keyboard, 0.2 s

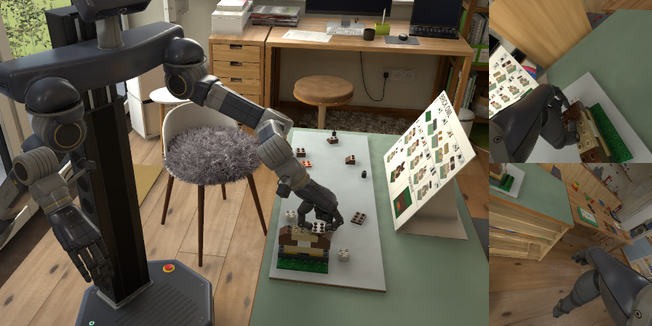R -334 707 763, 0 100 0, 76 0 -64, 96, tips 15 -12 123, 21 106 124, 4 106 125, -13 107 122, -28 104 102. L 181 742 911, 1 100 0, -99 1 14, 16, tips 16 -25 106, 17 -67 108, 6 -45 63, -10 -43 56, -22 -42 51. Base. Camera 1601, 0 51 86, 100 0 0

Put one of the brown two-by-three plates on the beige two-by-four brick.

L> r2 x3 thumb 0 2 1 index -1 -5 2
